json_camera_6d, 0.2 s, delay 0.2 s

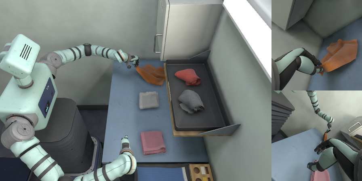R -57 298 974, 1 41 91, -4 -91 41, 40, tips 13 13 104, 18 65 105, 3 66 105. L 7 -191 1362, 18 51 84, -73 64 -23, 0, tips 14 -30 105, 18 -42 106, 2 -42 105. Base. Camera 1072, -2 -63 -77
{"right": {"position": [-0.057, 0.298, 0.974], "rotation": [-0.999, 0.044, -0.008, -0.043, -0.913, 0.406], "gripper": 0.040, "thumb": [0.013, 0.013, 0.104], "index": [0.018, 0.065, 0.105], "middle": [0.003, 0.066, 0.105]}, "left": {"position": [0.007, -0.191, 1.362], "rotation": [0.662, 0.574, -0.482, -0.729, 0.643, -0.235], "gripper": 0.000, "thumb": [0.014, -0.030, 0.105], "index": [0.018, -0.042, 0.106], "middle": [0.002, -0.042, 0.105]}, "base": [0.000, 0.000, 0.000]}

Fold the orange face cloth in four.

{"right": {"position": [-0.060, 0.270, 0.939], "rotation": [-0.999, 0.049, -0.002, -0.045, -0.913, 0.406], "gripper": 0.040, "thumb": [0.013, 0.013, 0.104], "index": [0.018, 0.066, 0.105], "middle": [0.003, 0.066, 0.105]}, "left": {"position": [0.004, -0.219, 1.327], "rotation": [0.662, 0.571, -0.486, -0.727, 0.647, -0.230], "gripper": 0.000, "thumb": [0.016, -0.059, 0.091], "index": [0.015, -0.023, 0.095], "middle": [0.004, -0.035, 0.100]}, "base": [0.000, 0.000, 0.000]}
